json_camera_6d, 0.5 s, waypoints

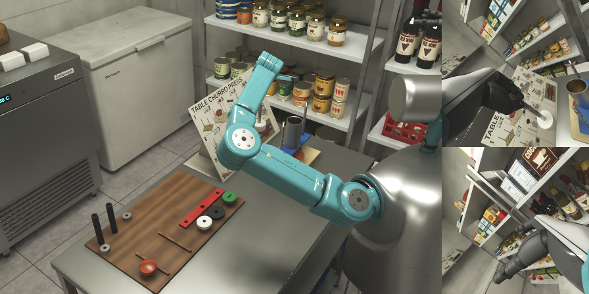R 653 -420 1325, -81 -37 46, 58 -46 67, 96, tips 15 -12 123, 21 106 124, 4 106 125. L 134 -180 1353, -2 64 77, 8 77 -63, 2, tips 16 -37 124, 24 -52 125, 6 -56 126. Base. Camera 991, 0 -81 -59
{"right": {"position": [0.653, -0.420, 1.325], "rotation": [0.033, -0.807, -0.590, 0.585, -0.463, 0.666], "gripper": 0.096, "thumb": [0.015, -0.012, 0.123], "index": [0.021, 0.106, 0.124], "middle": [0.004, 0.106, 0.125]}, "left": {"position": [0.134, -0.180, 1.353], "rotation": [0.997, -0.047, 0.062, 0.076, 0.769, -0.634], "gripper": 0.002, "thumb": [0.016, -0.037, 0.124], "index": [0.024, -0.052, 0.125], "middle": [0.006, -0.056, 0.126]}, "base": [0.000, 0.000, 0.000]}

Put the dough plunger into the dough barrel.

{"right": {"position": [0.653, -0.420, 1.325], "rotation": [0.033, -0.807, -0.590, 0.584, -0.464, 0.667], "gripper": 0.096, "thumb": [0.015, -0.012, 0.123], "index": [0.021, 0.106, 0.124], "middle": [0.004, 0.106, 0.125]}, "left": {"position": [0.264, -0.220, 1.384], "rotation": [1.000, -0.005, 0.005, 0.007, 0.769, -0.639], "gripper": 0.000, "thumb": [0.015, -0.052, 0.119], "index": [0.023, -0.048, 0.124], "middle": [0.006, -0.047, 0.121]}, "base": [0.000, 0.000, 0.000]}
